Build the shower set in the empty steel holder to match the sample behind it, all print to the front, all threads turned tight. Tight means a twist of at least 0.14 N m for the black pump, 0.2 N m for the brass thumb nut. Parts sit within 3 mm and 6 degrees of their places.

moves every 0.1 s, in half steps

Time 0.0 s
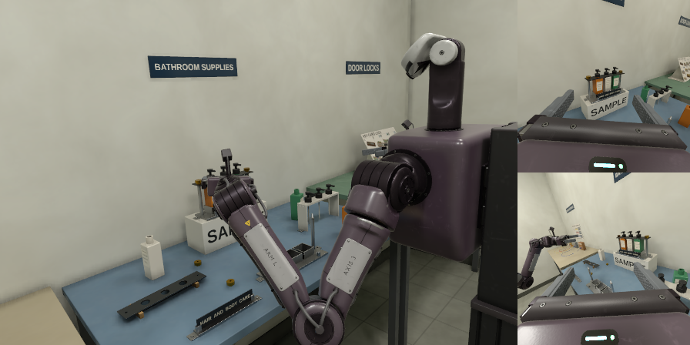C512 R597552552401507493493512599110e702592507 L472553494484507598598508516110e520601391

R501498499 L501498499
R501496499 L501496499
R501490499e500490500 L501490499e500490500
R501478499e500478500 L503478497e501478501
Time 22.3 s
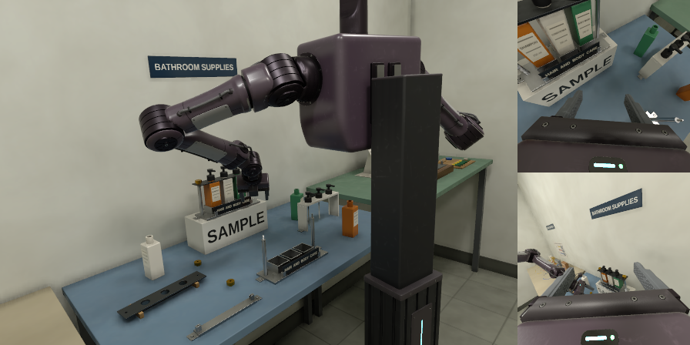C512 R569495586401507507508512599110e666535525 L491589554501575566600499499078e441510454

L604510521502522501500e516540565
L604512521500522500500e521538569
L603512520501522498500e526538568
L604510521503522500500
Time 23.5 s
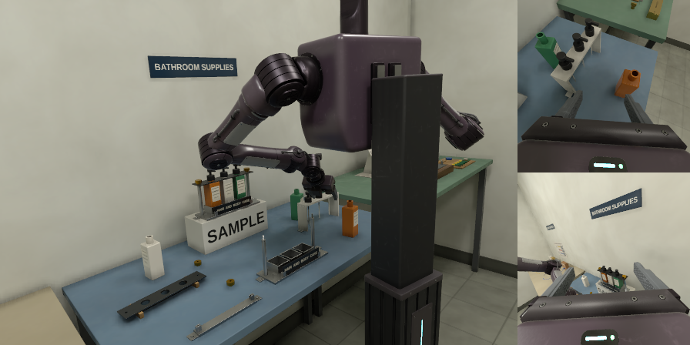C512 R570496586401507507508512599110e666535525 L560597570533573559587500451078e468532497

L598510517502520501500
L591508516502518501500
L572504512501516498500
L550504508501512498500
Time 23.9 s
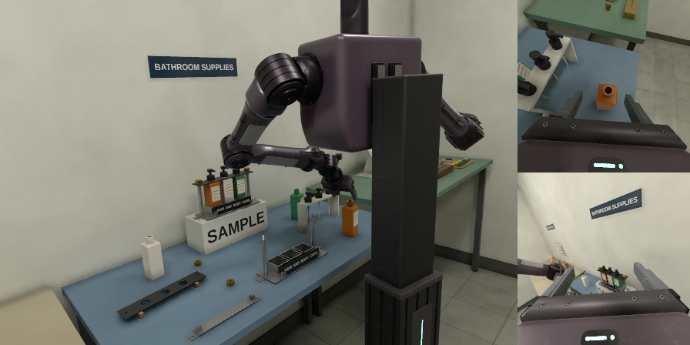C512 R570496586401507507508512599110e666535525 L582599575542573554578500438078e482534506

L523502503
hold
hold
hold
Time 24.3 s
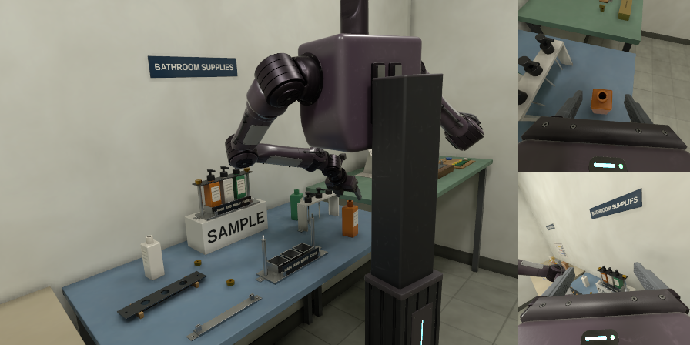C512 R569496586401507507508512599110e666535525 L585600575544572553577500436078e484535508

L500498497
hold
L502510501
L504534505500502500500
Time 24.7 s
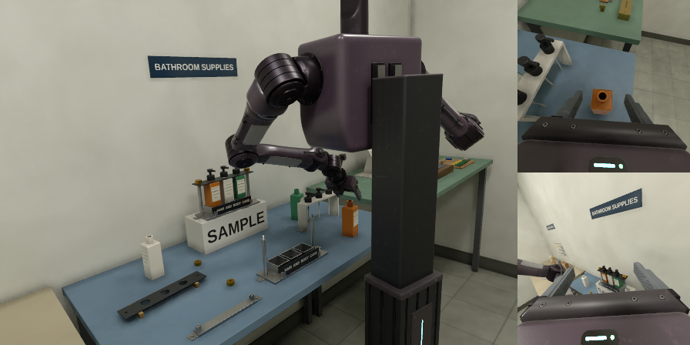C512 R570496586401507507508512599110e666535525 L585601576544572553577500436078e485535508

L507552508
L509558512500502500500
L509554512
L507546508
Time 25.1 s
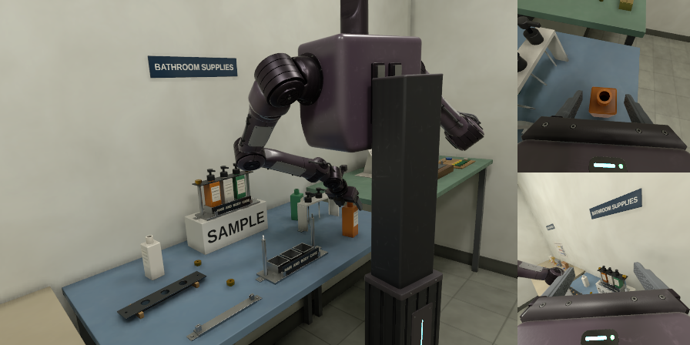C512 R570496586401507507508512599110e666535525 L587613579545573552576500435078e491537508

L503530502
L500510500500500500500
hold
L500498497
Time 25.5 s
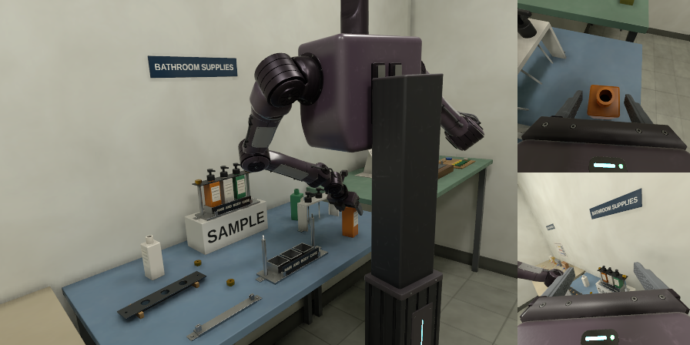C512 R570496586401507507508512599110e666535525 L588617580545573552576500435078e494538508

L500498497500500500467
hold
hold
hold
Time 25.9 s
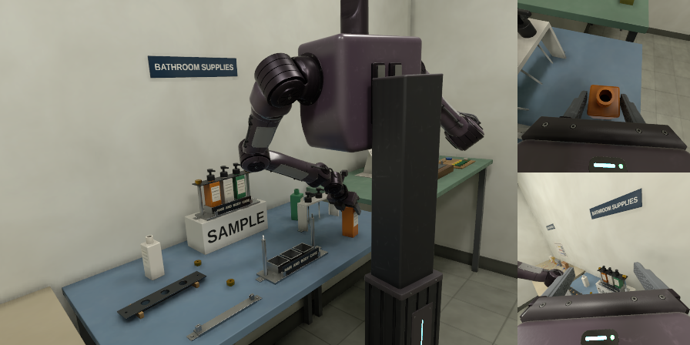C512 R570496586401507507508512599110e666535525 L588617580545573552576500435054e494538508

hold
L500498497
hold
L500498497500500500495
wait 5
L498472496
L496448489
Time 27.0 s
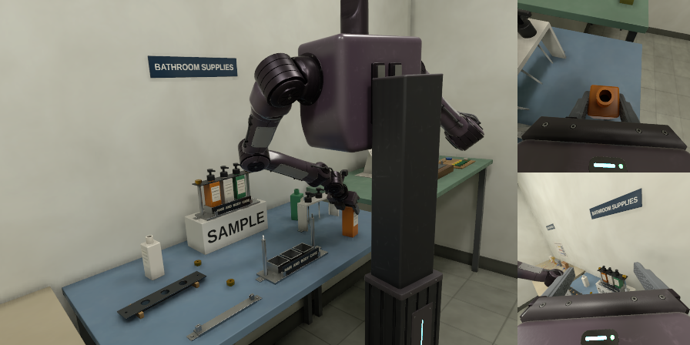C512 R570496586401507507508512599110e666535525 L588615579545573552576500435049e493538509

L484442465501502498500
L469450431
L460456414500502500500
L458462410500504500500
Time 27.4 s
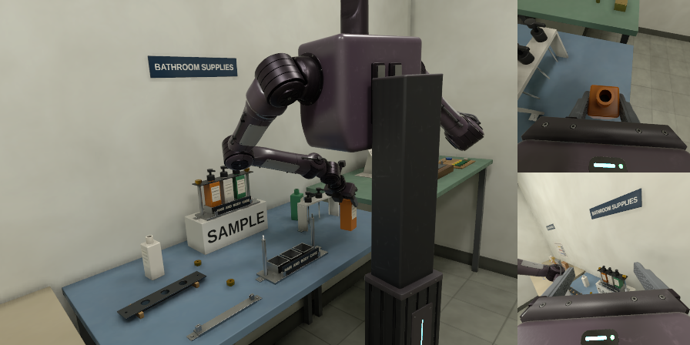C512 R569496586401507507508512599110e666535525 L582604567545573551575500434049e479535504

L455468411
L450472414500504500500
L443478419
L434486422501504498500
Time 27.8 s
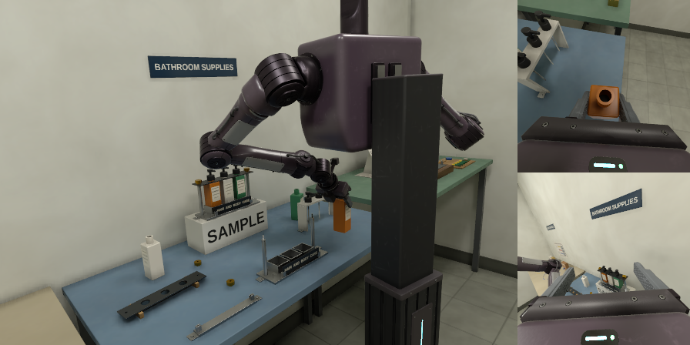C512 R570496586401507507508512599110e666535525 L571598549547573550573500432049e464530494

L426492426
L422496431500504500500
L421498432
L421500435502502501500
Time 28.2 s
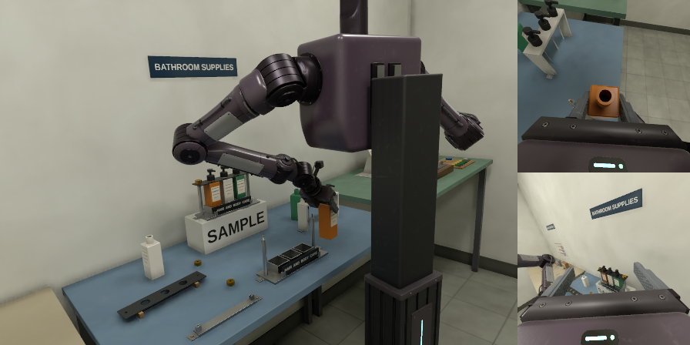C512 R569496586401507507508512599110e666535525 L554597534548573549572499430049e450522478

L421500435502504501500
L420500434500504500500
L420500434500504500500
L418500435e485446391
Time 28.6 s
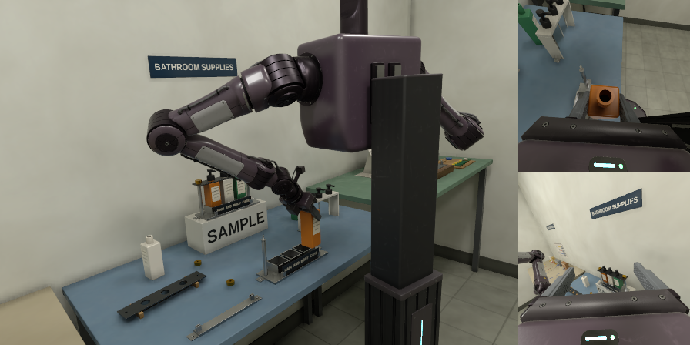C512 R569496586401507507508512599110e666535525 L539597521549573548570500429049e442511457

L415502443500504500500e497446392
L413510456
L415518486500504500500
L424526515
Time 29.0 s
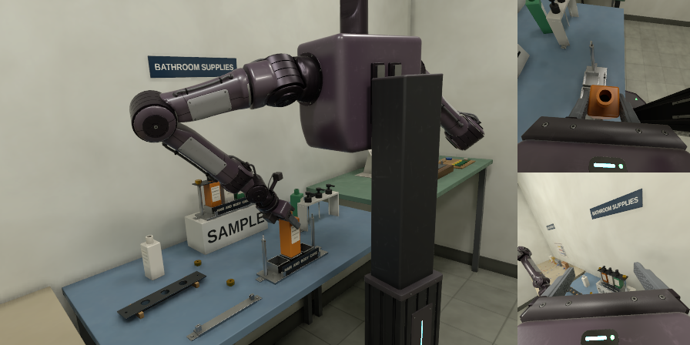C512 R569495585401507507508512599110e666535525 L518600511551572547568500426049e441501438

L441522531500502500500
L465516529
L485508516
hold
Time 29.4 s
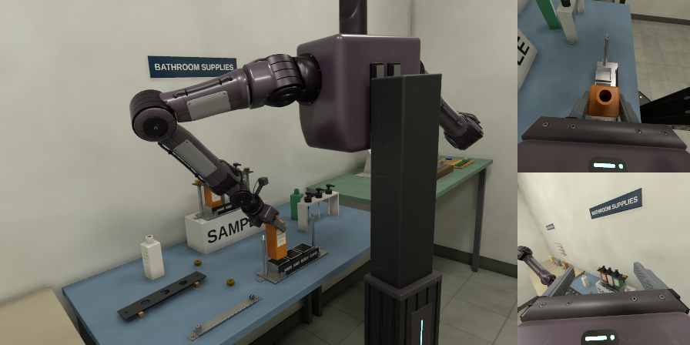C512 R569496586401507507508512599110e666535525 L509604517552572546567500426049e441501441

hold
hold
L500514497
L501532498
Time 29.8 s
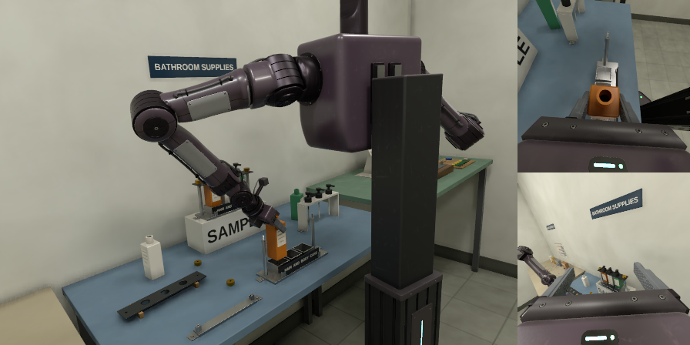C512 R569495585401507507508512599110e666535525 L509605517551572546567500426049e441502441

L503534500500502500500
L501530498
L500532497
L501532496
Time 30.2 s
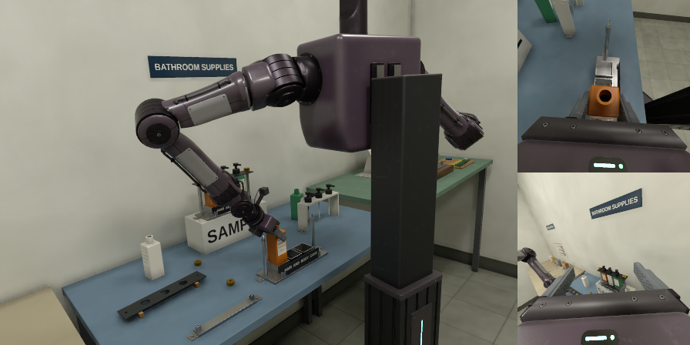C512 R569496586401507507508512599110e666535525 L509613517552572546566500425049e441506446

L502518497
hold
hold
hold
L500506497499500502521
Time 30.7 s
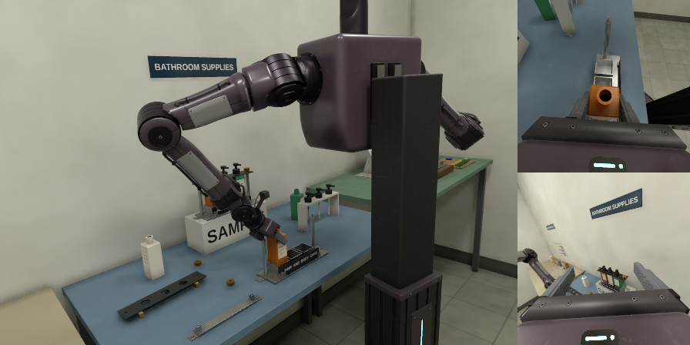C512 R569496586401507507508512599110e666535525 L510615517552572546566500425049e441508447

hold
hold
hold
hold
hold
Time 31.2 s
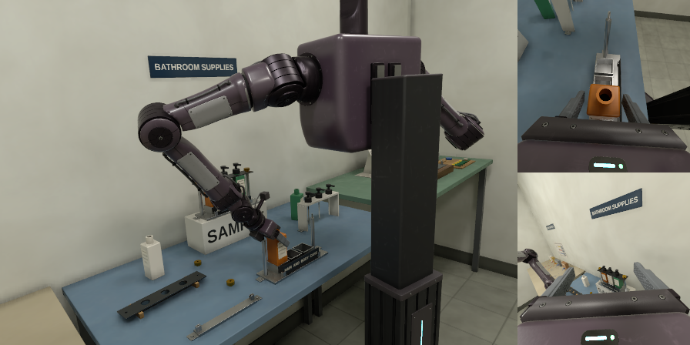C512 R569496586401507507508512599110e666535525 L510616517552573545566500425070e441508447

hold
hold
hold
hold
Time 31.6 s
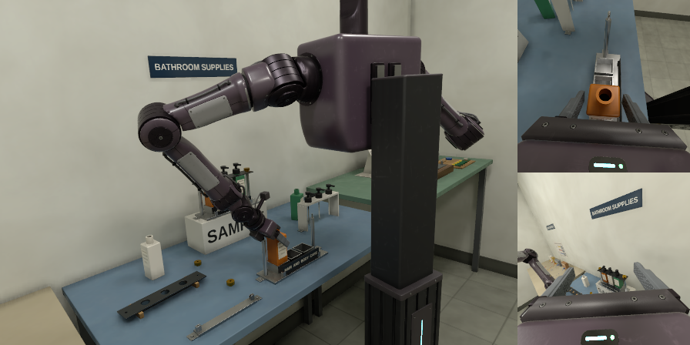C512 R569495586401507507508512599110e666535525 L510616517551573545566500425070e441508447

hold
R493522510499502492460 L500474497
R484550521496504482460 L500444497500500500490
R477572530494504475460 L501422498500498500500
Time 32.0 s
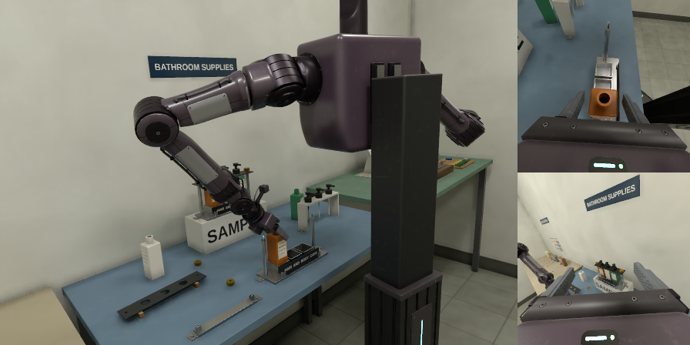C512 R567503589402516509511513599108e668533527 L509608517551573546567500425070e441505444

R474584538495506471500 L500408500
R473590542495508466468 L496402502500494500500
R471592541494508465500 L486404505500488500500
R471592541494508465500 L456426515500474500500
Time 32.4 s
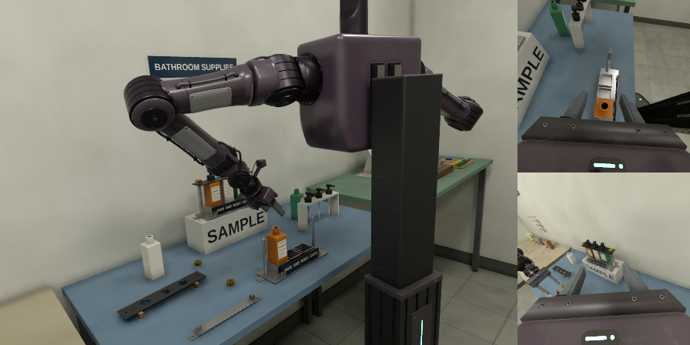C512 R560523599409540512519514597068e672522537 L507587518547573549572500431060e443495431

R473588539494508468500 L431450525498462499500
R479570531495506474500 L432476524498466499500
R486548522496504482500 L445492519500474500500
R489536517498504486500e494446538 L455498516500478500500
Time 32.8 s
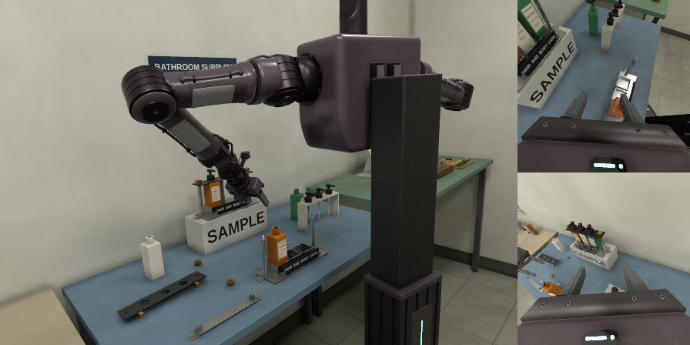C512 R556537605417555513525514596068e673506550 L494583523536573558586499448060e446490423

R491536516498504486500e484470538 L458498513499480502500
R493542520498506483500e475504536 L454498515499478502500
R489552524497506480500 L441500518499470502500
R483562525494504478500 L432500524499466502500
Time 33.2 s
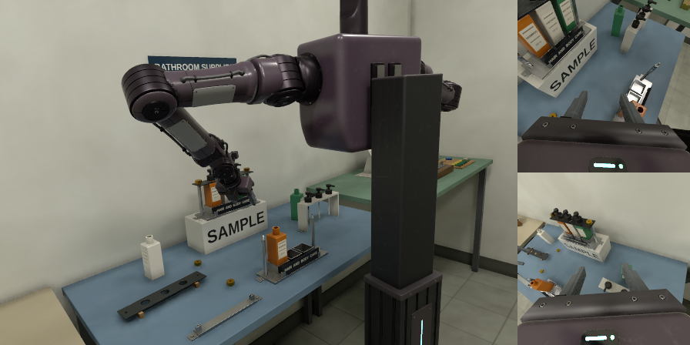C512 R553548611427567515531513594068e667507558 L481583527522575563595499468060e446490423

R478572529494504475500 L421500528499462502500
R475582536496506469500 L407500530500458500500
R474586538495508466500 L400500529498454499500
R474586538494508465500 L399498531497452500500
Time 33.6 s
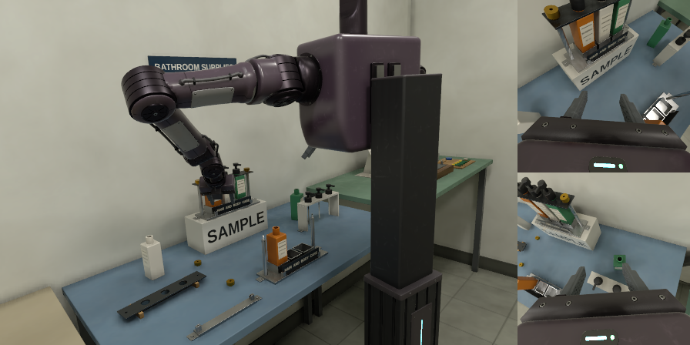C512 R548567619445582514537509592068e650519568 L460583534501575566600499501060e445490424

R475588539494506465500 L401498531499452502500
R477588540493506467500 L407498527499454502500
R480584540494508468500 L420498522497462500500e485506536
R479580537496508469500 L441496515497470500500e487502533
